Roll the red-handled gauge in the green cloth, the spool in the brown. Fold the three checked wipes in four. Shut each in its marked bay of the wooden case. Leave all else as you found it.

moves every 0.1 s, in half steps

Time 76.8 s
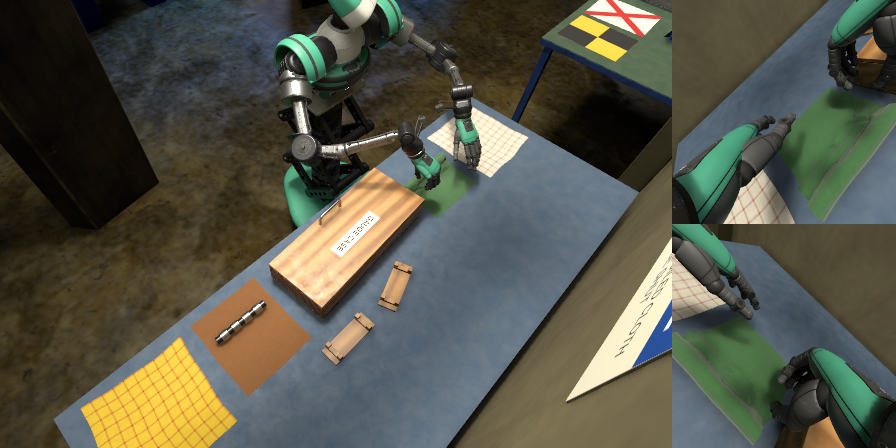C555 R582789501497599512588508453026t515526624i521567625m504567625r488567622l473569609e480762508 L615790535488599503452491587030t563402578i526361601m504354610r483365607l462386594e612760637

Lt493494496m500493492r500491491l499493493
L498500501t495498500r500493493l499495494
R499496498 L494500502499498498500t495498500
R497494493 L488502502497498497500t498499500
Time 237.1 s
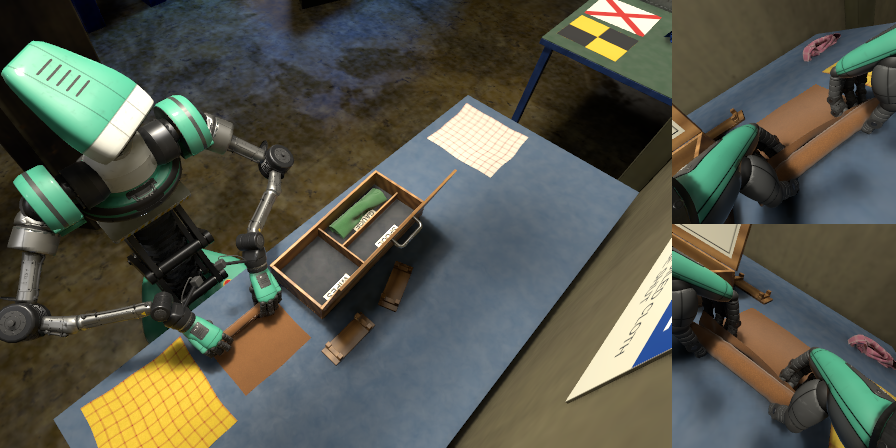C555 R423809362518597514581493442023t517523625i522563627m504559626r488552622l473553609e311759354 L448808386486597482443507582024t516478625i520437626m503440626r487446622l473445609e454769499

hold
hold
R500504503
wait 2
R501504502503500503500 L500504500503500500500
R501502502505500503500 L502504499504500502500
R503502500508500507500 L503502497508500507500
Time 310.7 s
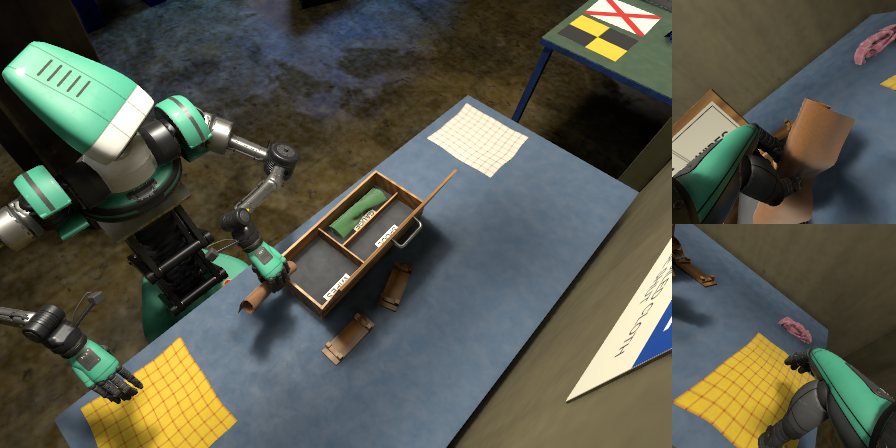C555 R375768327506600507576500435096t515488623i521606624m504606625r488607622l471604602e272728361 L460773390507600493425510566019t522477625i520440627m508444628r487447621l473447609e461753486

R496490508 L500478551e509492546
R498494507 L500482544e509492539
R498496504 L501486533500500500500
R498498504 L501490520
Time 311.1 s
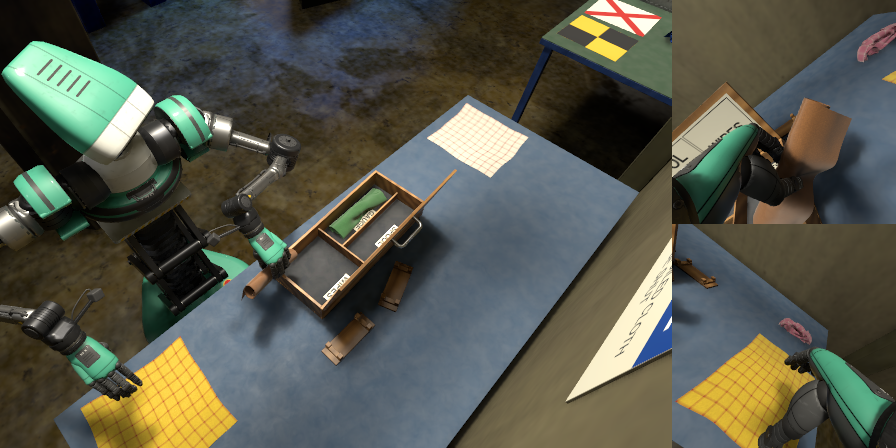C555 R375767328506600507576500435096t515488623i521606624m504606625r488607622l471604602e272728361 L460771398508599493425511566019t522477625i520440627m508444628r488448621l473447609e462752495

hold
R498498501 L500494503
hold
hold
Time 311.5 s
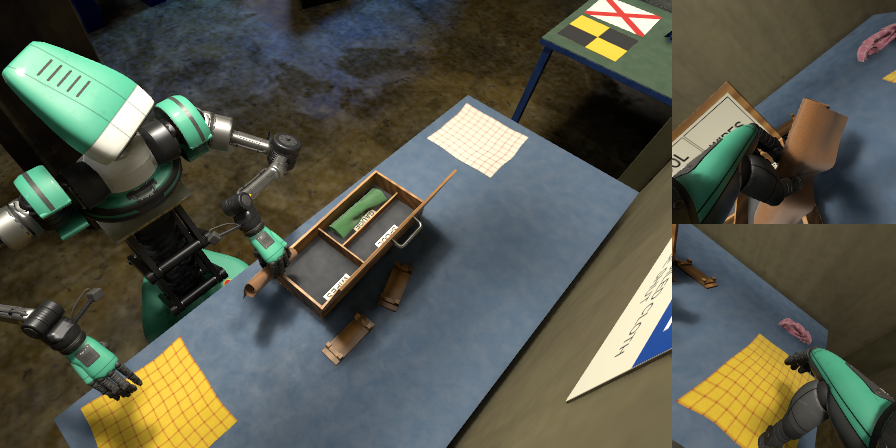C555 R375767328506600507576500435096t515488623i521606624m504606625r488607622l471604602e272728361 L460770399508599493425510566019t522476625i520440627m508444628r488448621l473447609e462752496

L498494501
hold
hold
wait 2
Li499526489
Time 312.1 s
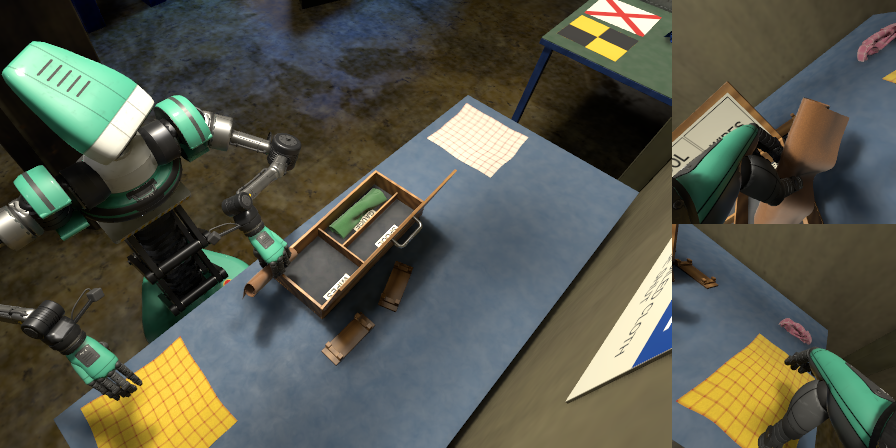C555 R375767328506600507576500435096t515488623i521606624m504606625r488607622l471604602e272728361 L460770399508599493425510566019t522476625i520440627m508444628r488448621l473447609e462752496

hold
hold
hold
hold
hold
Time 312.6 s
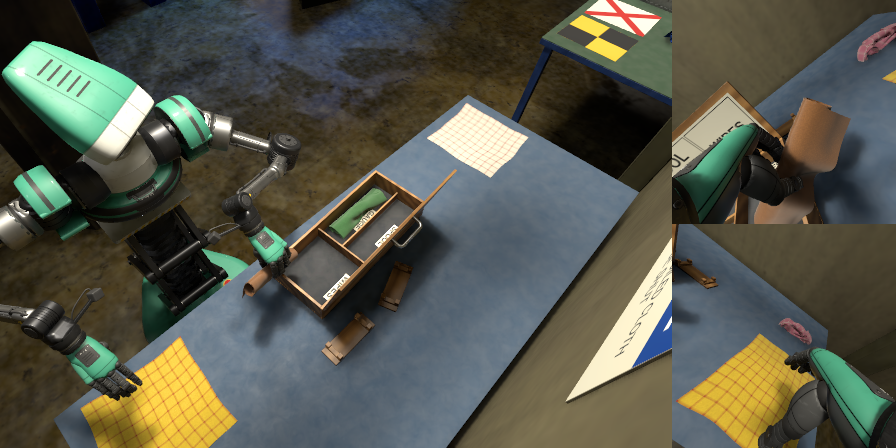C555 R375767328506600507576500435096t515488623i521606624m504606625r488607622l471604602e272728361 L460770399508599493425510566019t522476625i522441627m508444628r488448621l473447609e462752496

hold
hold
hold
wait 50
R501500502499498498500 L498492501
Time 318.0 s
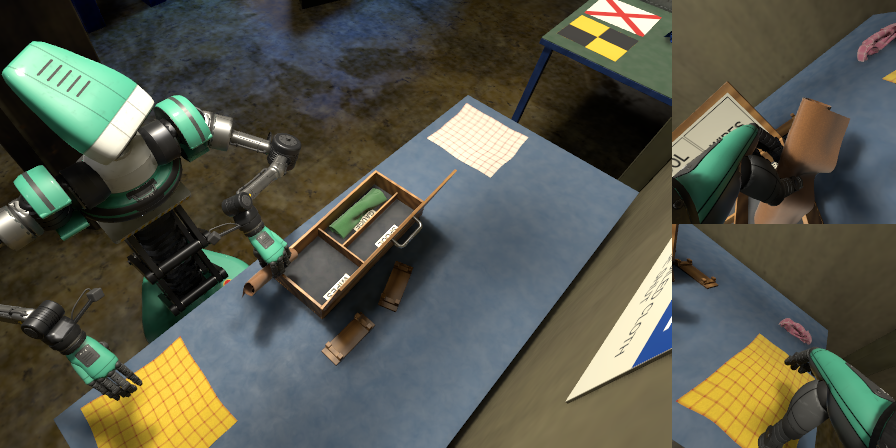C555 R375767328506600507576500435096t515488623i521606624m504606625r488607622l471604602e272728361 L460770399507599493425510566019t522476625i522441627m508444628r488448621l473447609e462752496

R504500505497494497500 L498490501502502499500
R508500509495488494500 L500488503
R513500513494484489500 L500486503502502499500
R517502515491478486500 L503482503502502499500
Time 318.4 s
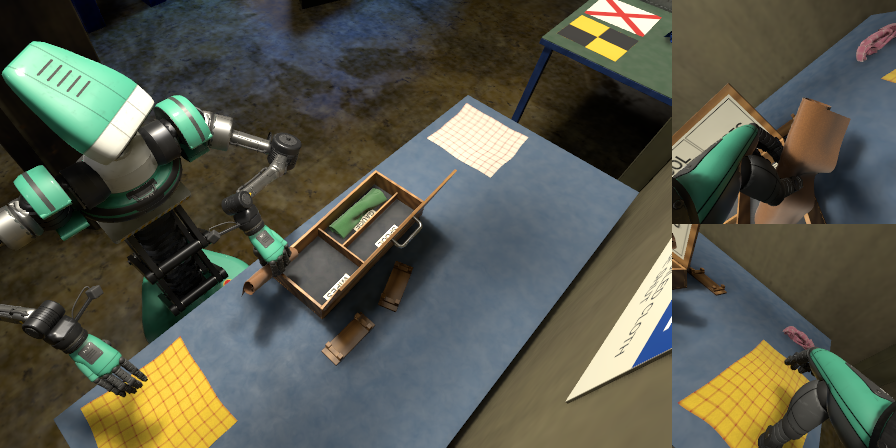C555 R378767330511599504582494443096t515488623i521606624m504606625r488607622l471604602e271728362 L460769399508599494426510567019t522476625i522441627m508444628r488448621l473447609e463752496

R520502515490474485500 L501480502503502497500
R521504516490474485500 L501480502503502497500
R521502516490474485500 L500480503503504497500
R521502516492474483500 L501480504
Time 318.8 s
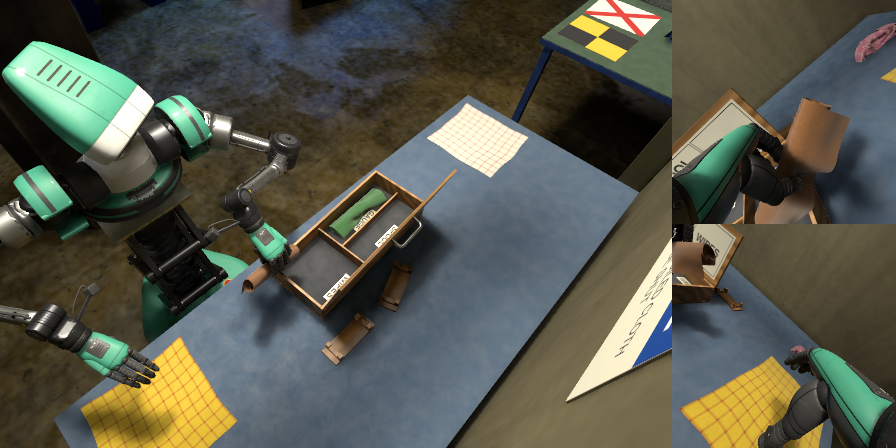C555 R383768333521598500590481460096t515488623i521606624m504606625r488607622l471604602e269728363 L461766399510599495428510569019t522476625i522441627m508444628r488448621l473447609e463750495

R520502515492474483500 L501480504502502499500
R520504515490474485500 L501480504502502499500
R521504516490472485500 L501480504503504497500
R521504516492472483500 L501482502
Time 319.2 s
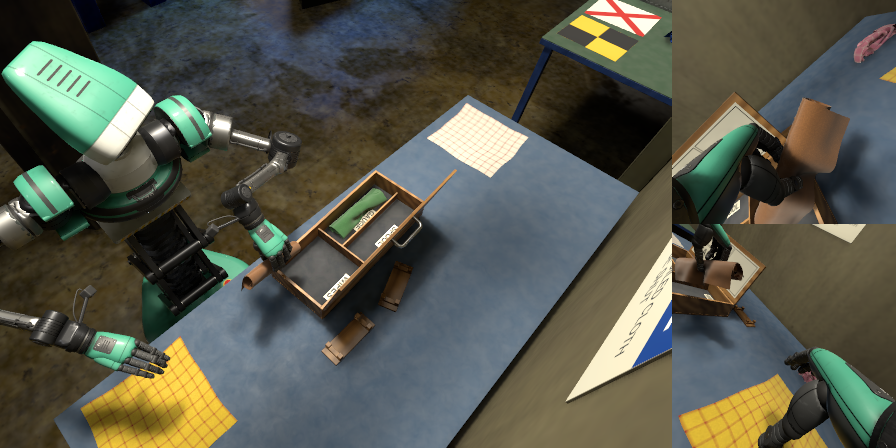C555 R388768336531595499593469480096t515488623i521606624m504606625r488607622l471604602e269729363 L461763400511599496429510570019t522476625i522441627m509444628r488447621l473447609e463749495

R521504514492474483500 L501482502503502497500
R520504512491478486500 L500482503502502499500
R517502512493480488500 L500482503502502499500
R510500510494484489500 L500486503502502499500
